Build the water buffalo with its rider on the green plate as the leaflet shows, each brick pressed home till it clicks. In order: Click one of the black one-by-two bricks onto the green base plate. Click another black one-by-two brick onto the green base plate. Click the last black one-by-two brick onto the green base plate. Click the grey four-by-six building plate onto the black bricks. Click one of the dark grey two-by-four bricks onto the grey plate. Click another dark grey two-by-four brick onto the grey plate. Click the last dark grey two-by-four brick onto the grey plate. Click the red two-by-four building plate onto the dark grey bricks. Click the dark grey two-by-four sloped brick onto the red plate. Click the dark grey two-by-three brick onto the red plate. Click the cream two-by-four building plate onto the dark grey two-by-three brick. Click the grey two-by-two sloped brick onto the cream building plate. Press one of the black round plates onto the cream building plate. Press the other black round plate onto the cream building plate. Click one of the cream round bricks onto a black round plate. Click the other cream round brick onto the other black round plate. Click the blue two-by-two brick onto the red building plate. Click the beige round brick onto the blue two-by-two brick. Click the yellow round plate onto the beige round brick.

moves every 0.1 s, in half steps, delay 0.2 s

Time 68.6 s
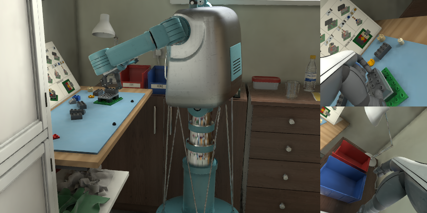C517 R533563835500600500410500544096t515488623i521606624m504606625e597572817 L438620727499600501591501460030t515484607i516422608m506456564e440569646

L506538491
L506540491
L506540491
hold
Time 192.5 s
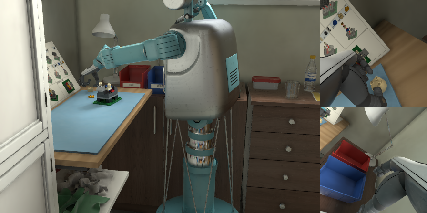C517 R533563835500600500410500544096t515488623i521606624m504606625e592576824 L404628767500600500600500493022t517479606i517427608m506456574e445572693

L500502500
hold
hold
L505504497
L509508492
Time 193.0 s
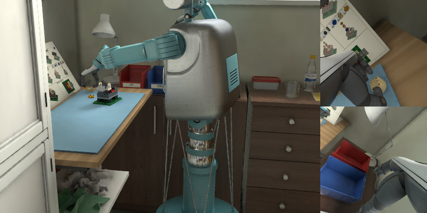C517 R533563835500600500410500544096t515488623i521606624m504606625e592576824 L404628767500600500600500493022t517479606i517427608m506456574e445573693

L506508494
L502506499t500497500i500503500
L500510500t500495500i500505500
L500514500i500505500
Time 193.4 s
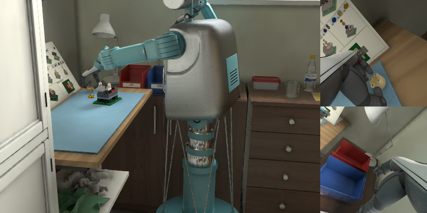C517 R533563835500600500410500544096t515488623i521606624m504606625e592576824 L405629766500600500600500493022t517479606i517427608m506456574e444574692

L500512500i500505500
Lt500502500i500501500
L500504500t500499499i500503499m500500499
Lt500495498i501506497m500500497
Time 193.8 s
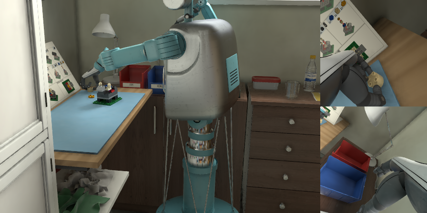C517 R533563835500600500410500544096t515488623i521606624m504606625e592576824 L405631766500600500600500493016t517476607i517432608m506456574e445575692

Lt501492497i502508496
Lm500500497
L500498500t501491498i501509497m500500497
L500486500m500500497
L501470497m500500497
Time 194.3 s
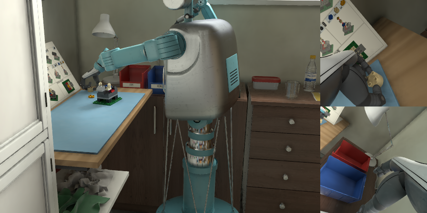C517 R533563835500600500410500544096t515488623i521606624m504606625e592576824 L405632766500600500600500493015t517475606i518433607m506456571e445575692

L512448481500504500500m500500497
L524432459500508500500
L538428435500514500500m500500497e452472414
L550436418499516498500e455474403
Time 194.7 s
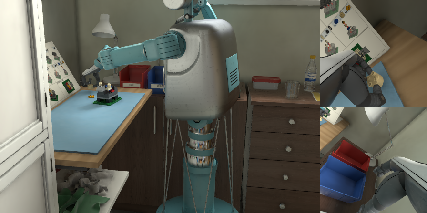C517 R533564836500600500410500544096t515488623i521606624m504606625e592576824 L406624763500600500600500491015t517475607i517433607m506456567e440572686

L558448406499518498500e463482398
L560458402499520498500m500499498e474488396
L562468399499522498500e482488398
L564478398498522497500
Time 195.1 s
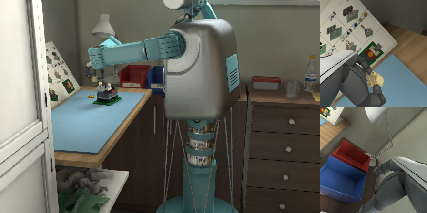C517 R533563835500600500410500544096t515488623i521606624m504606625e592576824 L417611746499600501598501479015t517474607i517433607m506456564e432568664

L558490403498520497500
L552500417497516499500
L538508439497512499500
L525512464498508497500
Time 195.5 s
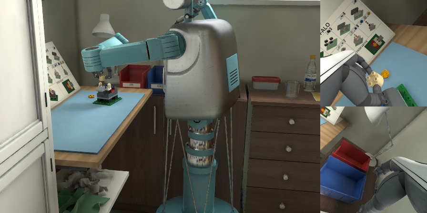C517 R533563835500600500410500544096t515488623i521606624m504606625e592576824 L429607726499600501594501465015t517474607i517433607m506455563e431567645

L511510484
L505508492
hold
L500504500
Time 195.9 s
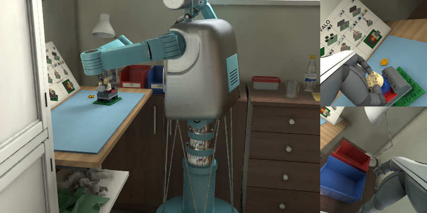C517 R533563835500600500410500544096t515488623i521606624m504606625e592576824 L434609719500600500592500460015t517474607i517433607m506455563e432568639

hold
hold
hold
L500504500500502500500
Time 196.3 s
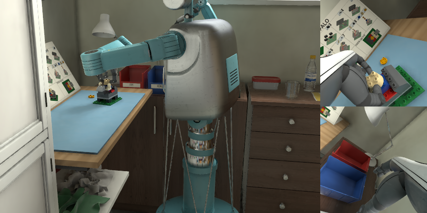C517 R533563835500600500410500544096t515488623i521606624m504606625e592576824 L434610718500600500592500460015t517474607i517433607m506455563e432569639

L499510498
L499510498
L499508498
L500512500
L502516499
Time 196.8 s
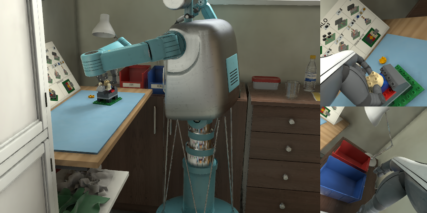C517 R533563835500600500410500544096t515488623i521606624m504606625e592576824 L434611718500600500591500459015t517474607i517433607m506455563e432569639

L502522496
L504524495
L504520495
hold
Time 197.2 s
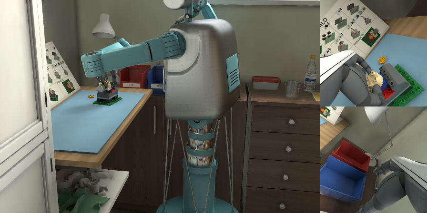C517 R533563835500600500410500544096t515488623i521606624m504606625e592576824 L434613718500600501591501460015t517474606i517433607m506455563e433571638

hold
L502506499t500494498i501507498
L499496503t500498500i500503500
L499492503t500501500i500499500
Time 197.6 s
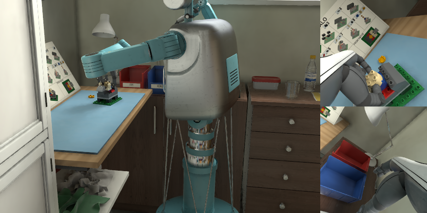C517 R533564835500600500410500544096t515488623i521606624m504606625e592576824 L434613718500600500591500460015t517474606i517432607m506455563e433571638

L498488501t500502500e498486501
L500478500t500502500i500498500
L495466503501500502500t500503500i500498500
L466458525501498502500m500500501
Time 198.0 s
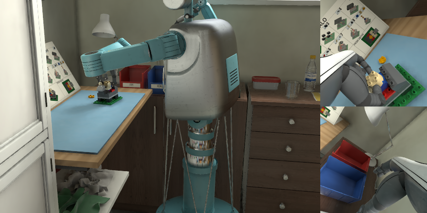C517 R533563835500600500410500544096t515488623i521606624m504606625e592576824 L434610718500600500591500460018t517476606i517431607m506455563e432568639

L436464549t500497500i500502501m500501511
L414508567500496500500t500495500i500505500
L409558570500496500500e498520555
L424592556t500497500i500504500e504534545
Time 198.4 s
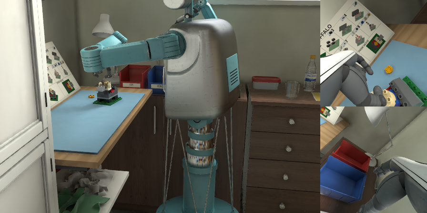C517 R533563835500600500410500544096t515488623i521606624m504606625e592576824 L422605727500600500592500461016t517475607i517432608m506457571e431566645

L447600540501498502500t500498500i500502500m500500501e508542533
L473580521
L489556509t500501499i500502499
L497532502t501499499i501504499m500500498
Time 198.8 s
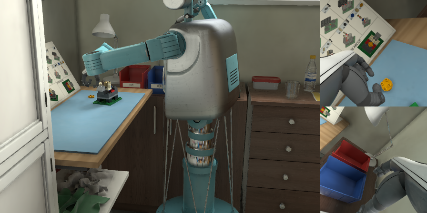C517 R533563835500600500410500544096t515488623i521606624m504606625e592576824 L410623736500600499593500463011t517472607i517435608m506457574e432573653

L500518500t500501500i500501500m500500501
Lt500498500i500502500m500500499
Lt500499501i500498501m500500501
hold
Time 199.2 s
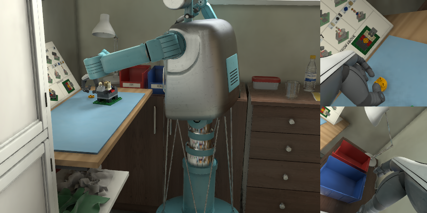C517 R533563835500600500410500544096t515488623i521606624m504606625e592576824 L410628736500600500593500463010t517472606i518437607m506457574e433576653

Li500498500
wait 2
L502510496
L506518494
L504520495
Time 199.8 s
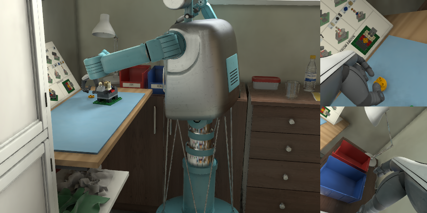C517 R533563835500600500410500544096t515488623i521606624m504606625e592576824 L410629736500600500593500463009t518470607i518435608m506457574e433576653

L502516499t500497499i500503500
L500512500t500495499i500505500
L500506500t500495500
L500504500499500498500t500500499i500501500
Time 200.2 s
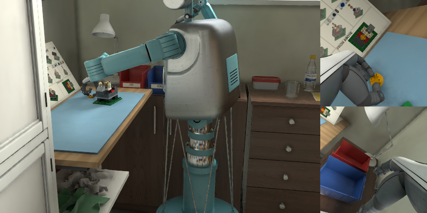C517 R533563835500600500410500544096t515488623i521606624m504606625e592576824 L411632736499600500593501463007t517469606i518437608m506457574e434578653

Lt500498499i500502499m500500499
Lt501496498i501504498m500500497
Lt501494498i501504498
L501502497i501505498m500500497
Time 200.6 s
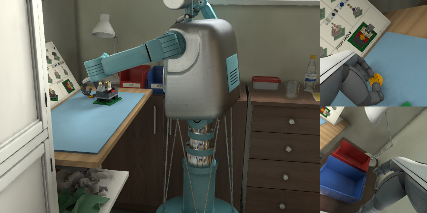C517 R533563835500600500410500544096t515488623i521606624m504606625e592576824 L411632736500600500593500463007t517469606i518437607m506457573e434578653

L500486500m500500497
L502464499m500500497
L510428494m500500497e489462493
L525402483t500497498i500503499m500500497e487450482
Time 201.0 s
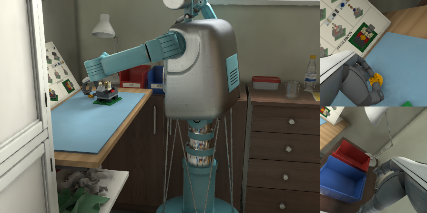C517 R533563835500600500410500544096t515488623i521606624m504606625e592576824 L411628736500600500593500463007t518469607i518437607m506457569e433576653

L548388464500502500500e489448471
L571392447t500496498m500499498e493452458
L584424437499502498500i501504498e497466457
L585460436499502498500m500499498e502482461
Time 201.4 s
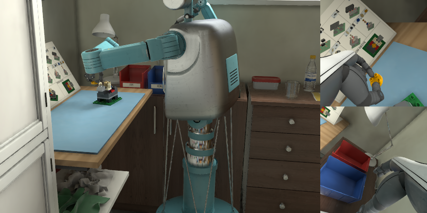C517 R533563835500600500410500544096t515488623i521606624m504606625e592576824 L420607729500600501592501462007t518469606i518437608m506456566e431566647

L563496454t501495498i501505498m500499498
L535516474t501494498i501506498
L514520489
L505514497t500496498i500504498
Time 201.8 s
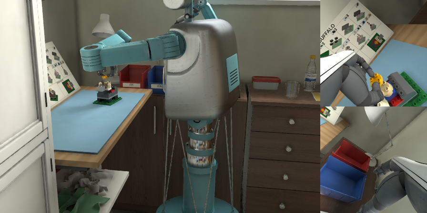C517 R533563835500600500410500544096t515488623i521606624m504606625e592576824 L433604719500600501592501461008t518469606i518437608m506455563e431565640

Lt500497499i500502499m500500501
Lm500501502
hold
Lm500501502
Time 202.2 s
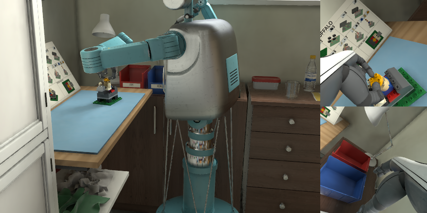C517 R533563835500600500410500544096t515488623i521606624m504606625e592576824 L434605719500600500592500461007t518469607i518437608m506456565e432566640

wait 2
L500504500499502503500
L501508502
L501510502499500503500
L500508500
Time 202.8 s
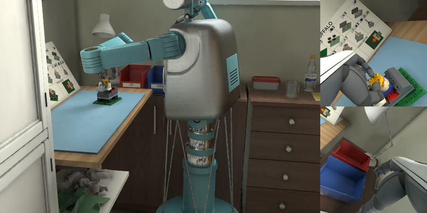C517 R533563835500600500410500544096t515488623i521606624m504606625e592576824 L434606719499600500592501460007t518469607i518437608m506456566e432566640

L502512499
L502518496i501503499m500500501
L504524495i501504499m500499500
L506528494t500496499i501505499m500499499
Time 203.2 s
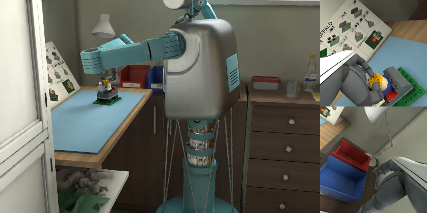C517 R533563835500600500410500544096t515488623i521606624m504606625e592576824 L434608719498600500592502461007t518469606i518437607m506456566e432567640

Lt500496499m500499498
L506524494t501495499i501506499m500500497
Li501507499
hold
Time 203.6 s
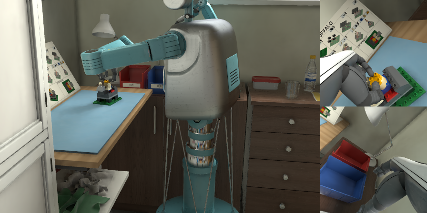C517 R533564835500600500410500544096t515488623i521606624m504606625e592576824 L434608719497600501592503461007t518468605i518436607m506455565e432568640

hold
L502516496
L502510499t500496499i500505499
L502508499t500499500i500502500
L502506499t500500499i500499500
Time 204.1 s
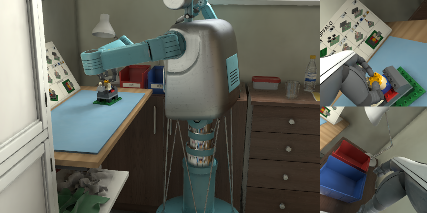C517 R533564835500600500410500544096t515488623i521606624m504606625e592576824 L434608719498600501592503461007t518468605i518436607m506455563e432568640

L500498500t500501500
L498490501t500502500i500498500
L498482501
L500482500t500502500i500499500m500500501
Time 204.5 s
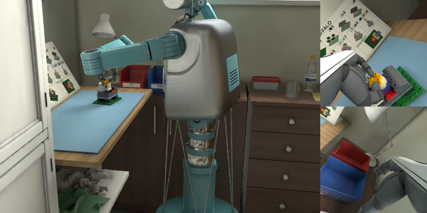C517 R533563835500600500410500544096t515488623i521606624m504606625e592576824 L434608719498600500592501461008t518469605i518435607m506455563e432568641

L500488500t500502501m500501505
Lt500502501i500500501m500502507
Li500499501m500501507
Lm500500506
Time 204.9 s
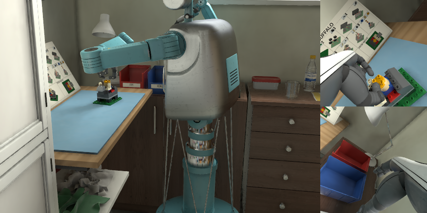C517 R533563835500600500410500544096t515488623i521606624m504606625e592576824 L434605719498600500592502461011t518471606i518434607m506456566e432566641

L500500500t499503500i499497500m500499504
L500490496499500498500t499509501i499492500
L498476489500500496500t498513503i498487502
L495456468t497516510i498484511m500500501
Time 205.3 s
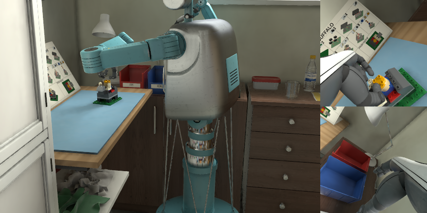C517 R533563835500600500410500544096t515488623i521606624m504606625e592576824 L434605719499600500592501461014t517473606i517432608m506457573e431566641

L493444446t499515515i499487516e507462439
L490442422t500511513
L488446407t500506507i500496506
L488458404
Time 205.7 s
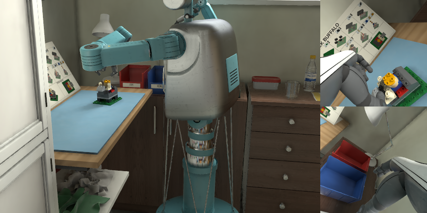C517 R533563835500600500410500544096t515488623i521606624m504606625e592576824 L433595711500600500592500461042t515492619i515413621m506456574e433559629

L489470413t500501501
L491484435
L494496459
L497502480
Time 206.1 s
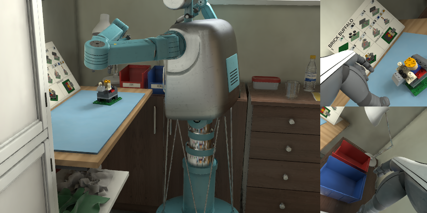C517 R533563835500600500410500544096t515488623i521606624m504606625e592576824 L430587692500600500592500461046t515495623i515411624m506456574e443556610

L498504492
L499504498
hold
hold
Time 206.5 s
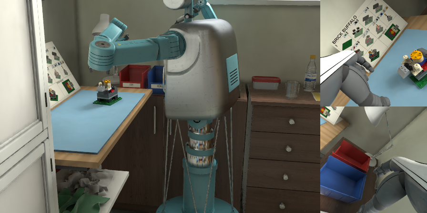C517 R533563835500600500410500544096t515488623i521606624m504606625e592576824 L430587688500600500592500460047t515496624i515411624m506456574e445556607

L500500500
hold
hold
hold
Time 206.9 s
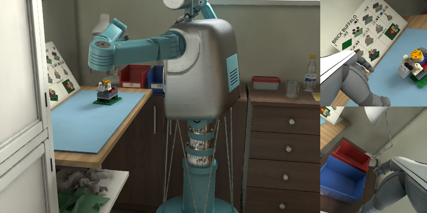C517 R533563835500600500410500544096t515488623i521606624m504606625e592576824 L430587688500600500592500461047t515496624i515411624m506456574e445556607

hold
hold
hold
hold
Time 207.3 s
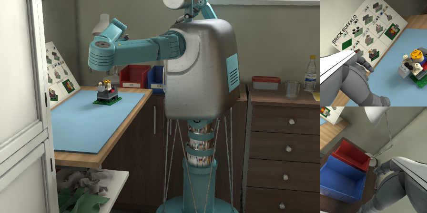C517 R533563835500600500410500544096t515488623i521606624m504606625e592576824 L430587688500600500592500461047t515496624i515411624m506456574e445556607

done
